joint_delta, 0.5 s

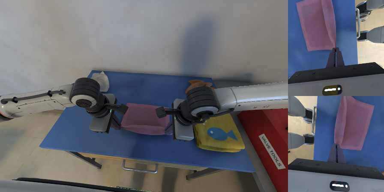R joints 92 35 -106 126 -106 69 4, 360 -76 857, 14 14 -98, 99 0 14, 4. L joints 61 49 -73 131 66 -90 -13, 359 149 856, 13 -10 -99, -99 0 -13, 4. Torso joints 351. Base. Head 6 49. Camera 147 8 1318, 66 7 -75, 10 -99 0

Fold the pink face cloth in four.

R491498500508509504508496 L492503497512507497511496 T499 B500500500 E499500
